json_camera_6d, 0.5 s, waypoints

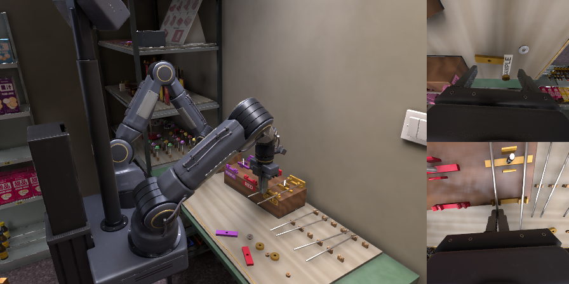R 192 185 1156, 2 93 38, 57 30 -76, 4. L -73 127 1430, -16 70 70, -91 17 -38, 92. Base. Camera 1522, -2 -93 -37
{"right": {"position": [0.192, 0.185, 1.156], "rotation": [0.820, -0.229, 0.524, 0.572, 0.301, -0.763], "gripper": 0.004}, "left": {"position": [-0.073, 0.127, 1.430], "rotation": [0.380, 0.696, -0.609, -0.911, 0.169, -0.375], "gripper": 0.092}, "base": [0.000, 0.000, 0.000]}

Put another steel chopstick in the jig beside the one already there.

{"right": {"position": [0.193, 0.185, 1.156], "rotation": [0.821, -0.230, 0.523, 0.571, 0.301, -0.764], "gripper": 0.019}, "left": {"position": [-0.061, 0.137, 1.446], "rotation": [0.375, 0.721, -0.582, -0.911, 0.171, -0.375], "gripper": 0.092}, "base": [0.000, 0.000, 0.000]}
